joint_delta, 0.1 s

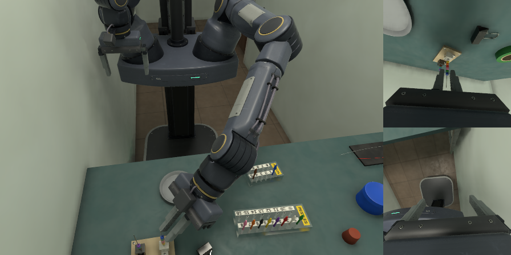R joints 88 -57 79 139 44 58 -39, 261 -165 187, 0 0 -100, 0 -100 0, 110. L joints 4 82 35 43 -22 36 -55, 733 -41 79, 36 -61 -70, 87 50 1, 14. Torso joints 554. Camera 936 -3 599, -70 5 -71, 7 100 0

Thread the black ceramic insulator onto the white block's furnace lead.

L491462461548488501546500
